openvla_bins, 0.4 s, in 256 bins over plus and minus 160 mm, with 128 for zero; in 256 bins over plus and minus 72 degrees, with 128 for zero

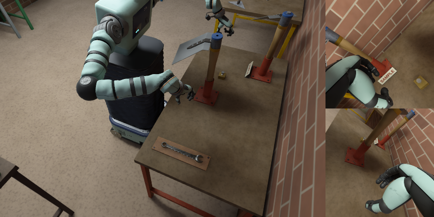R 97 -40 984, 3 62 78, 87 -40 29, 40, tips 12 13 104, 18 65 105, 3 65 105. L 356 -422 1253, 2 63 78, -92 -29 26, 18, tips 13 -18 90, 14 -61 91, 5 -37 62. Base. Camera 1657, -3 -62 -78

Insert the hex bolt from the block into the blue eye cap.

128 128 128 128 128 128 127 128 128 128 128 128 128 128 128 128 139 189 170 128 114 112 53 129 128 128 128 128 128 128 128 129 128 128 128
